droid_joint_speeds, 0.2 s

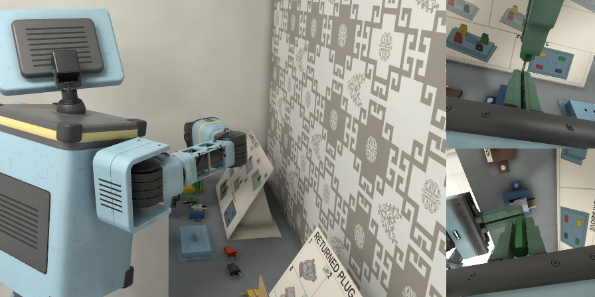R joints 100 11 -96 72 -90 84 -161, 523 -34 133, 0 -1 -100, 67 -74 0, 18. L joints 25 6 -29 95 -128 32 -40, 518 -29 73, 63 -75 -20, -77 -64 0, 3. Torso joints 499. Base. Camera -632 -897 812, 79 51 -35, 55 -84 1

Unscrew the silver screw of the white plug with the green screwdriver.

[0.01, 0.01, 0.00, 0.02, 0.00, 0.00, 0.03, 0.70, -0.01, 0.00, 0.00, 0.01, 0.00, 0.00, 0.00, 0.94, 0.001, 0.000, 0.000, 0.00]
